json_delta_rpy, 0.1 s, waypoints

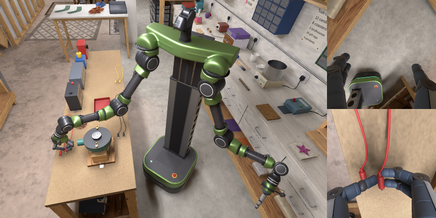R 681 -451 862, 1 9 -100, -76 64 5, 6, tips 0 -14 126, 12 7 130, -12 11 130. L 226 739 802, 8 6 -100, 99 -15 7, 126, tips 0 75 145, 12 -74 147, -12 -74 147. Base. Camera 956 424 1972, -62 -35 -70, -54 84 5

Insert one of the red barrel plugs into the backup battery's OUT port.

{"right": {"position": {"x": 0.0, "y": -0.1, "z": 1.9}, "rotation": {"roll": 0.0, "pitch": 0.1, "yaw": 0.0}, "grip": 0.00, "thumb": {"thumb_x": 0.0, "thumb_y": 9.9, "thumb_z": -5.5}, "index": {"index_x": 0.0, "index_y": -9.2, "index_z": -5.1}, "middle": {"middle_x": 0.0, "middle_y": -9.2, "middle_z": -5.0}}, "left": {"position": {"x": 0.6, "y": -0.1, "z": -0.1}, "rotation": {"roll": 0.0, "pitch": -0.1, "yaw": 0.0}}, "base": {"forward": -0.3, "left": -0.1, "turn_left": 0.0}}
